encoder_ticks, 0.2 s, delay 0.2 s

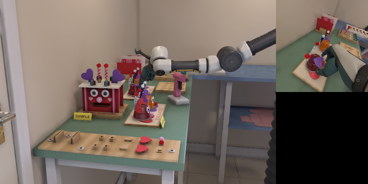R joints 55 13 35 -36 -69 106, 658 -493 70, 40 -14 -91, -17 -98 7, 34, tips 15 13 125, 15 80 126, 7 44 73, -10 41 65, -22 39 59. Torso joints 360. Base. Camera 864 974 434, -13 -96 -27, -99 13 0
2671,2195,2442,1633,1263,3256,34,15,13,125,15,80,126,7,44,73,-10,41,65,-22,39,59,360,0,0,2048

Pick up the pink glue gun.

2662,2196,2480,1642,1239,3237,39,15,9,125,15,84,125,7,44,74,-10,41,66,-21,39,59,360,0,0,2048
